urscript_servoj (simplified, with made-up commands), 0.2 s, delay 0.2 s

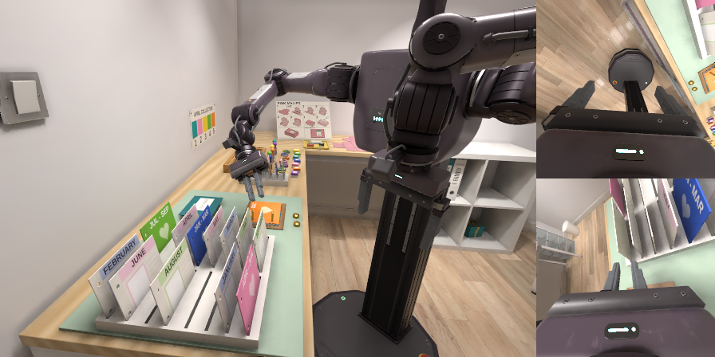R joints 93 91 -115 120 -34 23 -88, 412 -226 135, 25 71 -65, 56 -66 -50, 20. L joints 121 45 -115 117 -76 28 159, 397 161 222, -15 -10 -98, -1 -99 10, 110. Torso joints 718. Base. Camera 839 348 465, -59 -72 -36, -78 63 3
right: servoj([1.6179, 1.5905, -2.0106, 2.0966, -0.5906, 0.3949, -1.5356])
right: rq_move(210)
left: servoj([2.1202, 0.7822, -2.0129, 2.0383, -1.3199, 0.4966, 2.7728])
left: rq_move(0)
set_torso([0.718])
set_base([0.000, 0.000, 0.0000])

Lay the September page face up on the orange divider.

right: servoj([1.6129, 1.4670, -1.9743, 2.2093, -0.5144, 0.0724, -1.5819])
left: servoj([2.1205, 0.7834, -2.0127, 2.0394, -1.3195, 0.4962, 2.7730])
set_base([0.000, 0.000, -0.0001])
